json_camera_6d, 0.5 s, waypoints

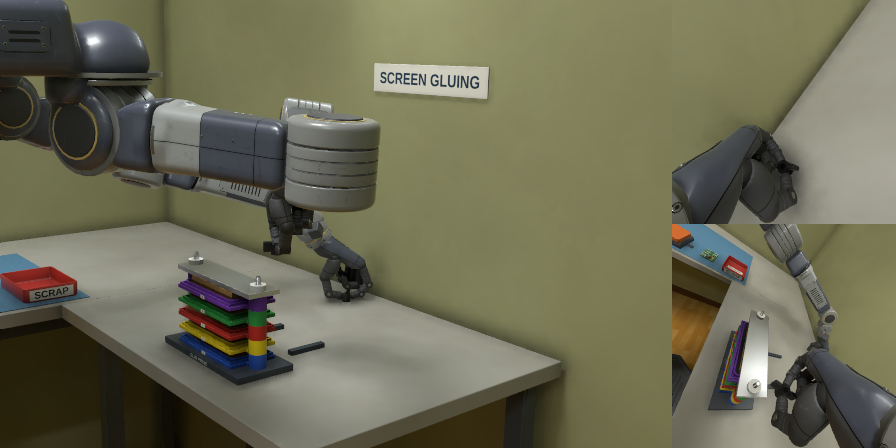R -84 47 1261, -2 98 21, -23 -21 95, 5, tips 18 33 106, 18 60 108, 6 45 63, -10 43 56, -22 42 51. L 21 156 1700, -2 98 20, -97 4 -25, 6, tips 18 -31 106, 18 -60 107, 6 -43 74, -10 -40 65, -21 -39 59. Base. Camera 500, 2 -98 -20
{"right": {"position": [-0.084, 0.047, 1.261], "rotation": [-0.974, 0.029, -0.224, -0.226, -0.207, 0.952], "gripper": 0.005, "thumb": [0.018, 0.033, 0.106], "index": [0.018, 0.060, 0.108], "middle": [0.006, 0.045, 0.063], "ring": [-0.010, 0.043, 0.056], "little": [-0.022, 0.042, 0.051]}, "left": {"position": [0.021, 0.156, 1.700], "rotation": [0.249, 0.202, -0.947, -0.968, 0.035, -0.247], "gripper": 0.006, "thumb": [0.018, -0.031, 0.106], "index": [0.018, -0.060, 0.107], "middle": [0.006, -0.043, 0.074], "ring": [-0.010, -0.040, 0.065], "little": [-0.021, -0.039, 0.059]}, "base": [0.000, 0.000, 0.000]}

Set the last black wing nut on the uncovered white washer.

{"right": {"position": [-0.084, 0.046, 1.261], "rotation": [-0.974, 0.027, -0.224, -0.225, -0.208, 0.952], "gripper": 0.000, "thumb": [0.019, 0.041, 0.102], "index": [0.020, 0.050, 0.103], "middle": [0.006, 0.045, 0.063], "ring": [-0.010, 0.043, 0.056], "little": [-0.022, 0.042, 0.050]}, "left": {"position": [0.021, 0.144, 1.696], "rotation": [0.249, 0.201, -0.947, -0.968, 0.035, -0.247], "gripper": 0.000, "thumb": [0.019, -0.041, 0.102], "index": [0.020, -0.052, 0.104], "middle": [0.007, -0.043, 0.068], "ring": [-0.010, -0.040, 0.060], "little": [-0.020, -0.039, 0.054]}, "base": [0.000, 0.000, 0.000]}
